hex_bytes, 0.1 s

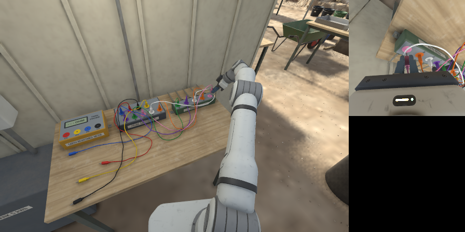R 259 631 835, -45 86 23, -45 1 -89, 12. Base. Camera 732, 0 72 69, 100 0 0

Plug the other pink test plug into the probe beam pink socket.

81380383C800800800FFF800800800
